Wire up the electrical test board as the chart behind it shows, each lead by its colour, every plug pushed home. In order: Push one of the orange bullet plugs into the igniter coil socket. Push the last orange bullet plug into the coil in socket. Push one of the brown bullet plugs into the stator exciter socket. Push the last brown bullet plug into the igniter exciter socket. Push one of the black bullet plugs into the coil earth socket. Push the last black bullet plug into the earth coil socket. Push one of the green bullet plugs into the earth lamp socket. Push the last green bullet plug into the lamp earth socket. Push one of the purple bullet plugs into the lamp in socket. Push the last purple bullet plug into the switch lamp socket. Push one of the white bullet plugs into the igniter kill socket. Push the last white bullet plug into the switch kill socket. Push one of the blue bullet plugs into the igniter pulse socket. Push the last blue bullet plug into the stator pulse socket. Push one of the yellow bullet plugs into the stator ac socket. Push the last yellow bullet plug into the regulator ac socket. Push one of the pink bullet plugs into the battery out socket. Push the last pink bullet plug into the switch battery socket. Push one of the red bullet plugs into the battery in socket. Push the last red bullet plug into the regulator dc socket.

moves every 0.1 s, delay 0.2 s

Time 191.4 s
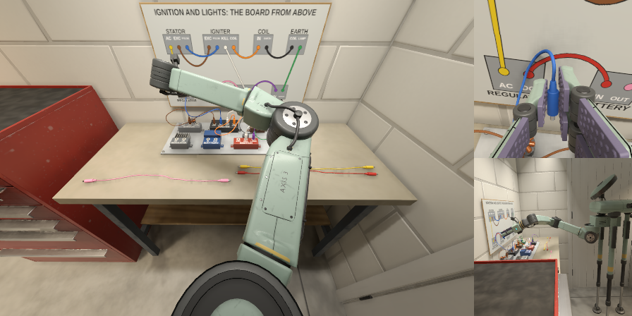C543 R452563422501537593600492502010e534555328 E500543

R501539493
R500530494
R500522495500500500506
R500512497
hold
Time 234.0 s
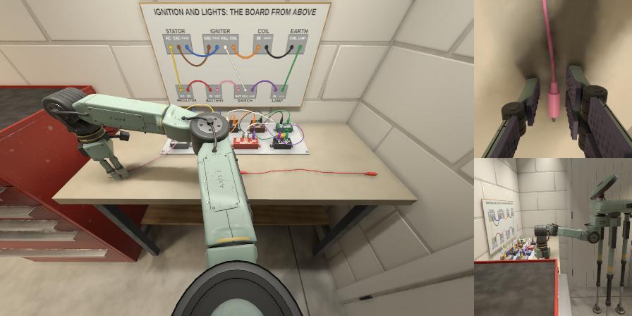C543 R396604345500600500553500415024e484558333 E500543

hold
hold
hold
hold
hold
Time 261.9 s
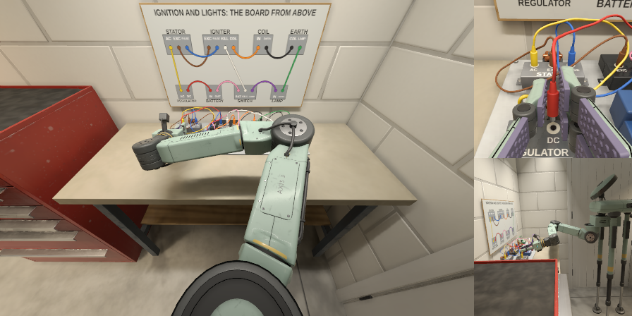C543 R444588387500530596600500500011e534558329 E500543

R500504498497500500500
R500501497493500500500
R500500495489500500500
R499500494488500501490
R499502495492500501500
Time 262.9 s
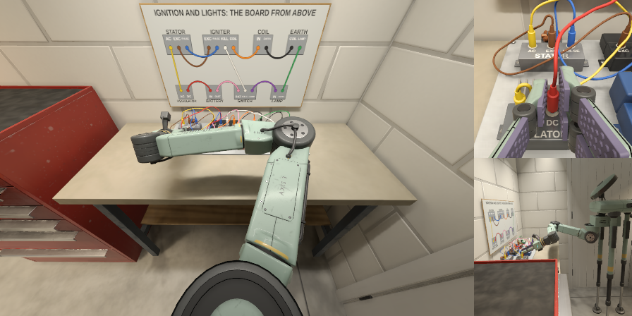C543 R444591386501542591600500499010e534559329 E500543

hold
R499512500
hold
hold
R500506500
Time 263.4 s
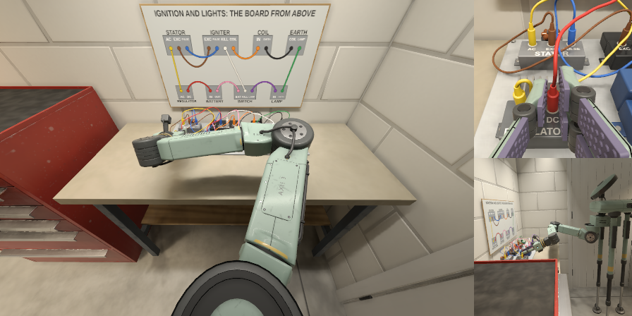C543 R444592386500541591600500499010e534560330 E500543

R500501500496499500510
R500500500497500500509
R500499500498500500500
hold
R499498497
R500490486e500490497
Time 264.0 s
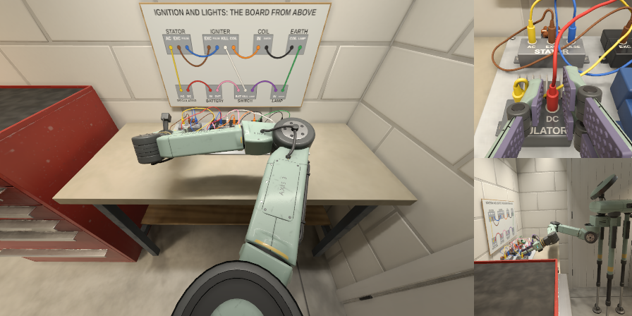C543 R445591385500544590600500500020e535559329 E500543

R502481473500500500530
R509474463498500500500
R518472459495500500500
R527475459493500500500
R535479462492501499500
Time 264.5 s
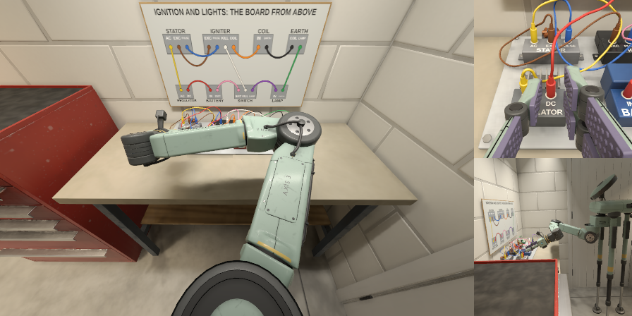C543 R447582373500546589600500500028e539553325 E500543

R543484469492501499500e541490472
R549489475492500500500e548490461
R552494481492500500500
R554498486492501500500
R557500489492501500500e549517451
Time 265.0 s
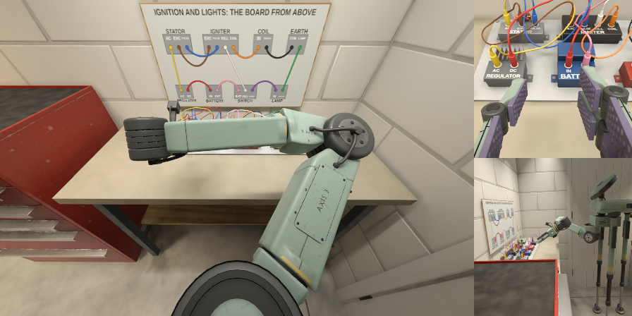C543 R471573354499559581600500501050e561550309 E500543

R558500490492501500500e546513443
R556500490492500499500e538518446
R557501490492500499500e532527450
R555501490492500500500e524529455
R557501490492501500500e519529457
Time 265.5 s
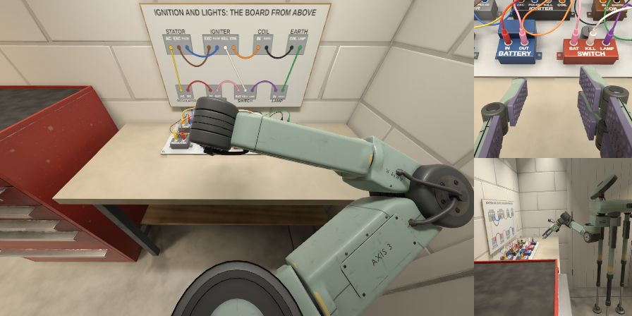C543 R498573349500569573600500500050e583562282 E500543

R555500491492501500500
R555501491492501500500
R556501490492500500500e508510456
R556501490492500499500e506503456
R554500490492501499500e503502466
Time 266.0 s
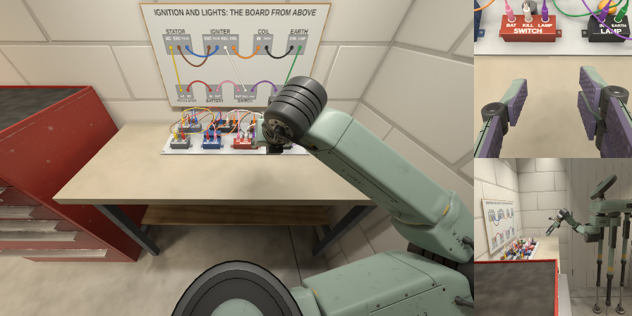C543 R529574344499579562600501500050e591575259 E500543

R554500490492501500500e501497466
R555500490493500500500e499491466
R554500490493500499500e499493473
R552501490493501499500e497486475
R549501491493501499500e497486480
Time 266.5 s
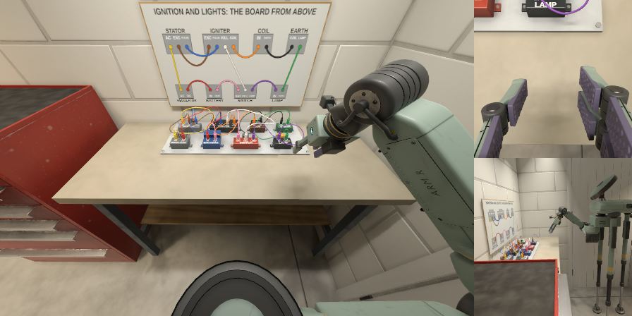C543 R559573339499586550600501500050e592573241 E500543

R541500492495500499500e498493489
R532500494497500500500
R519500497
hold
hold
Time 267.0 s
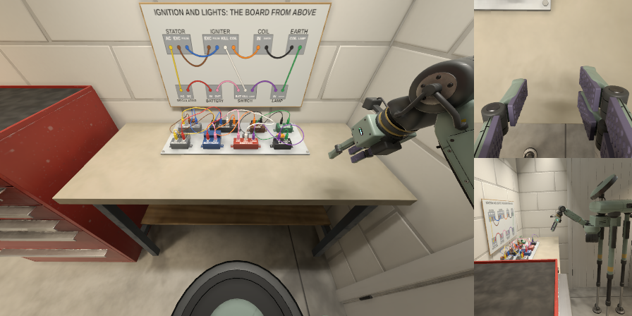C543 R581574334499591542600501500050e591570235 E500543

hold
R500500500
hold
hold
hold
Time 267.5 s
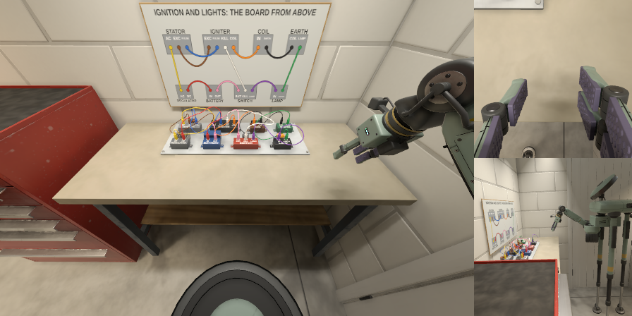C543 R581574334500591542600500500050e591570235 E500543

hold
hold
hold
hold
hold
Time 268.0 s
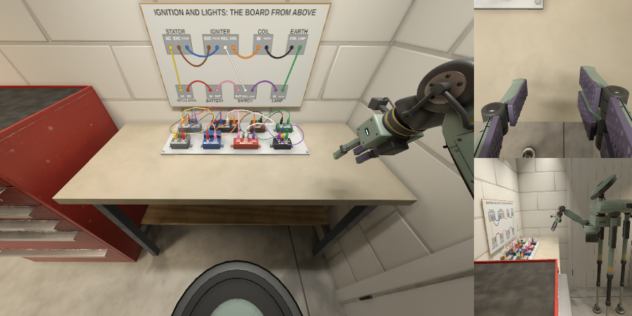C543 R581574334500591542600500500050e591570235 E500543

done
